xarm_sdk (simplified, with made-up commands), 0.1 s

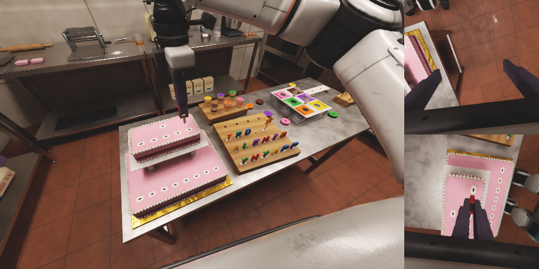R 479 -50 309, 0 -1 -100, -99 -13 0, 8. L 392 411 320, 0 1 -100, 0 100 1, 128. Base. Head -15 48. Camera 146 -20 559, 65 -17 -74, -26 -97 0
right.set_servo_cartesian([479.3, -50.1, 309.0, 179.8, -0.4, -82.8])
right.set_gripper_position(51)
left.set_servo_cartesian([392.4, 411.4, 320.0, 179.6, -0.1, -180.0])
left.set_gripper_position(850)
base.move(0.0, 0.0, 0.0)
head.move(-14.9, 48.0)

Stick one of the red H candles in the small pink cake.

right.set_servo_cartesian([470.6, 2.0, 311.3, 180.0, 0.1, -82.3])
right.set_gripper_position(46)
left.set_servo_cartesian([392.4, 411.4, 320.0, 179.7, -0.1, -180.0])
head.move(-15.1, 48.0)
